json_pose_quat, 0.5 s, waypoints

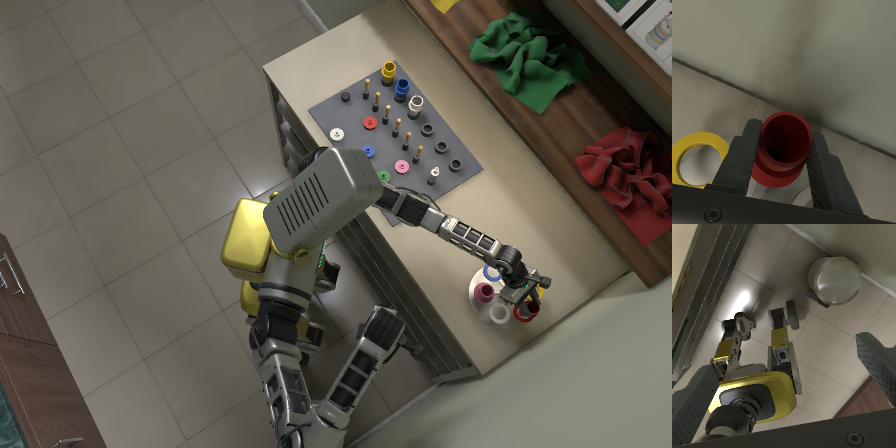R 280 -189 473, 0 0 -100, 0 -100 0, 110. L 714 57 135, 61 -36 -71, -51 -86 0, 36. Base. Camera 217 -345 1666, -7 32 -95, 97 24 1
{"right": {"position": [0.280, -0.189, 0.473], "rotation": [0.000, 1.000, 0.000, 0.000], "gripper": 0.110}, "left": {"position": [0.714, 0.057, 0.135], "rotation": [0.099, 0.892, -0.243, 0.368], "gripper": 0.036}, "base": [0.000, 0.000, 0.000]}

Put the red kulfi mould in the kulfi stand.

{"left": {"position": [0.714, 0.057, 0.099], "gripper": 0.026}}
